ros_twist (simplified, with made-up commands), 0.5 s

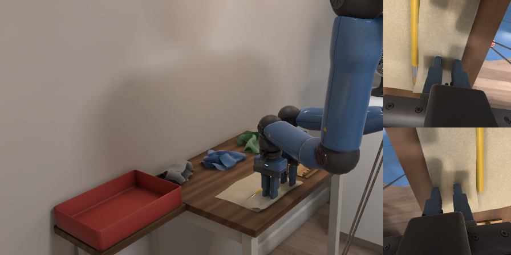R 404 -49 26, 0 0 -100, 100 4 0, 21. L 400 60 25, 0 0 -100, -100 -4 0, 18. Base. Camera -336 1121 702, 67 -66 -33, -71 -70 -5

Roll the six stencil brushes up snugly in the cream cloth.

right_twist: {linear: {x: 0.025, y: 0.002, z: -0.001}, angular: {x: 0.00, y: 0.00, z: 0.02}}
right_gripper: {position: 0.021}
left_twist: {linear: {x: 0.024, y: 0.000, z: 0.001}, angular: {x: -0.01, y: -0.01, z: 0.00}}
left_gripper: {position: 0.018}
cmd_vel: {linear: {x: 0.000, y: 0.000}, angular: {z: 0.000}}
